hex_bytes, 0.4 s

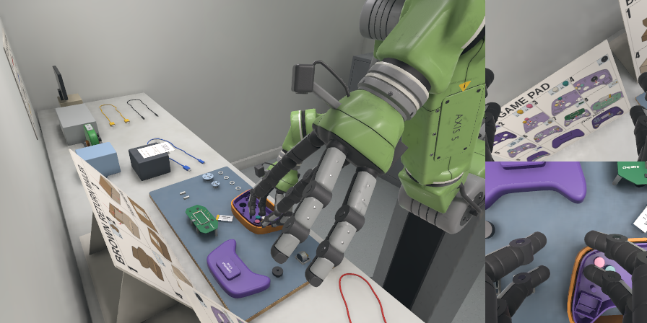R 57 534 624, -37 90 -23, -52 1 85, 34, tips 18 -25 147, 18 25 147, -18 25 147, -18 -25 147. L 45 221 252, -60 76 -26, -5 29 96, 126, tips 18 74 147, 18 -74 147, -18 -74 147, -18 74 147. Base. Camera 622, 0 51 86, 100 0 0

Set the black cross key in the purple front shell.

9713FE8E397D97C51EBB28008008008008008008008008008008008008007FC804800800800000800800800800800800800800800800800800800800800
